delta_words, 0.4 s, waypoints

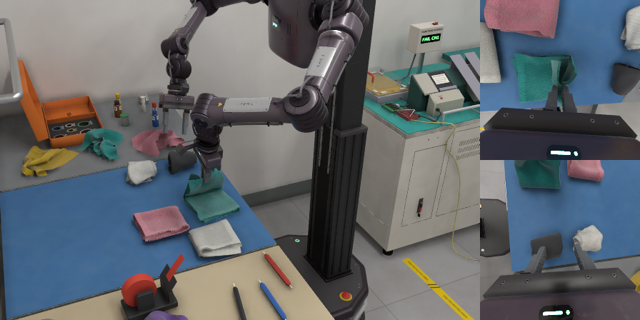R -225 819 1612, -8 91 -41, -88 -26 -40, 57. L -111 869 1390, -9 97 21, -41 -23 89, 9. Base. Camera 1744, 0 50 86, 100 1 0

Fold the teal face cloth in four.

R right 0 L right 20 down 30 near 30 tipaway 0 close 4 B500500500
